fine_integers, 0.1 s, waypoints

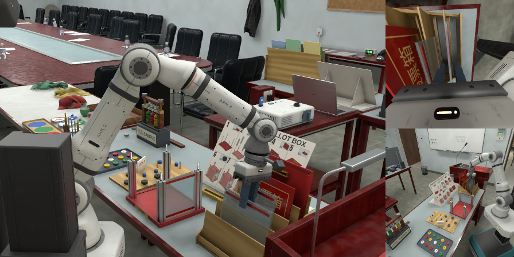R 96 -494 171, -11 14 -98, -63 75 18, 22. Base. Camera -964 -350 755, 95 1 -32, 2 -100 2
9616,-49356,17093,10507,-28866,-2589,2218,0,0,0

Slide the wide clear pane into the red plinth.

9585,-49323,17135,10512,-28865,-2595,19,9,-9,7
